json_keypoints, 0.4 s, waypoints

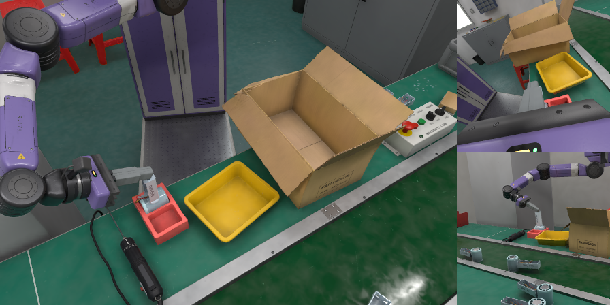R 785 -69 183, -44 77 -47, 89 44 -11, 0. Camera 1284 59 802, -65 9 -75, 13 99 0
{"arm": {"points": [838.0, -160.6, 239.1, 776.3, -73.2, 183.7, 794.1, -64.4, 181.5]}}

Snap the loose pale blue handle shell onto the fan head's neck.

{"arm": {"points": [834.8, -160.2, 222.8, 773.3, -74.7, 164.4, 791.1, -65.9, 162.0]}}
